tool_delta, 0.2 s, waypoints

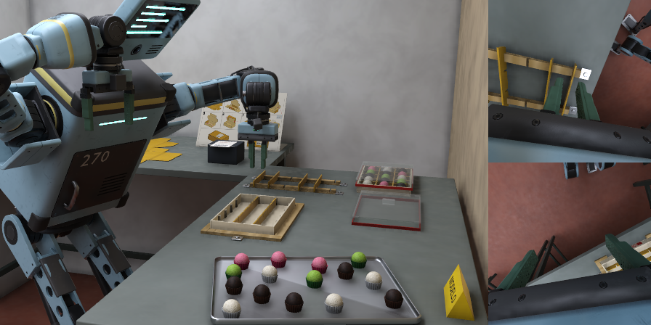R -312 213 1388, 0 100 0, 59 0 81, 110. L 44 388 1735, 0 100 0, -96 0 27, 22. Base. Camera 458, 0 22 98, 100 -1 0

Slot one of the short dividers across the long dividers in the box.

R500500500 L472504512500499500500 B500500500
